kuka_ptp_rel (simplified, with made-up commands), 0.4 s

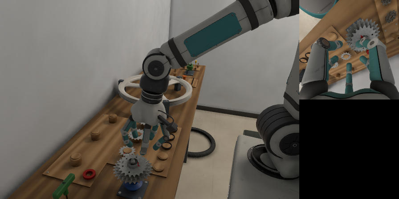R joints -16 -8 131 0 49 9, 432 107 141, 13 4 -99, 98 12 14, 65, tips 0 -40 147, 39 -12 147, 24 33 147, -24 33 147, -39 -13 147. Torso joints 565. Camera 200 604 553, 35 -83 -44, -91 -40 2

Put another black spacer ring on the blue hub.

PTP_REL {A1 13.46, A2 -6.44, A3 9.96, A4 0.66, A5 -10.56, A6 -12.13}
GRIP(52.4)
SET_thumb({thumb_x 0.0, thumb_y 2.3, thumb_z -0.6})
SET_index({index_x -1.6, index_y -0.4, index_z -0.5})
SET_middle({middle_x -0.3, middle_y -1.0, middle_z -0.5})
SET_ring({ring_x 1.4, ring_y -1.1, ring_z -1.0})
SET_little({little_x 1.6, little_y 0.8, little_z -1.0})
